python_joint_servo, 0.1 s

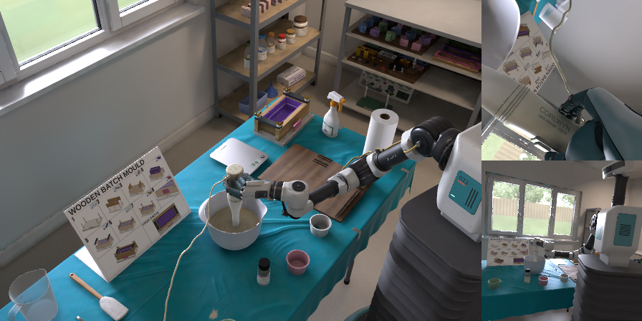R joints -1 35 93 -54 -48 -1, 464 -562 295, 12 -99 0, 99 12 0, 46, tips 15 14 124, 23 75 125, 6 76 125, -10 43 56, -22 42 51. Torso joints 407. Base. Camera 1081 429 1434, -40 -62 -67, -84 54 0
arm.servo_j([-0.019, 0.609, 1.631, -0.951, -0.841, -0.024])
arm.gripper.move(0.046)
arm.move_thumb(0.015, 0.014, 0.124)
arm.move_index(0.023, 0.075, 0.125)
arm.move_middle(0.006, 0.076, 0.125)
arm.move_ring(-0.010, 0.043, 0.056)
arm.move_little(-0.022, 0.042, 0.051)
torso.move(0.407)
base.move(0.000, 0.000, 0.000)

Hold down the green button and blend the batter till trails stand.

arm.servo_j([-0.019, 0.609, 1.630, -0.952, -0.841, -0.020])
arm.gripper.move(0.031)
arm.move_thumb(0.018, 0.038, 0.119)
arm.move_index(0.023, 0.064, 0.123)
arm.move_middle(0.006, 0.064, 0.122)
arm.move_little(-0.021, 0.041, 0.051)
